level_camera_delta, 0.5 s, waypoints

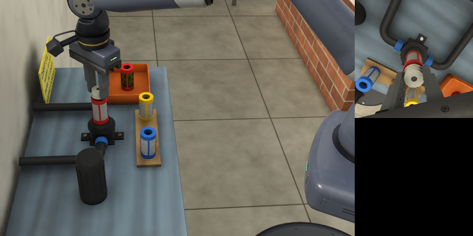R -152 600 787, 0 100 0, -79 0 62, 28. Camera 1569, 3 65 76, 100 -4 0

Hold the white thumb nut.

R499499500500464501514
